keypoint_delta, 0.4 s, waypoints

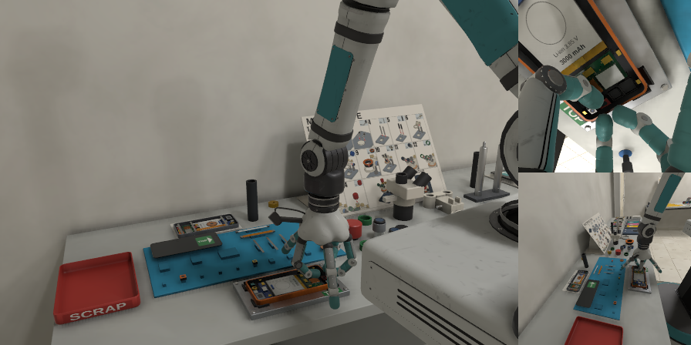R 113 476 780, 0 100 0, 94 0 34, 15, tips 0 -16 133, 110 -36 132, 9 13 133, -9 12 133, -111 -36 131. Base. Camera 501, -1 31 95, 100 4 0

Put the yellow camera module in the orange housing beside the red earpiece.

R386491567498499491506499494t500499500i502499498r500501500l499500499
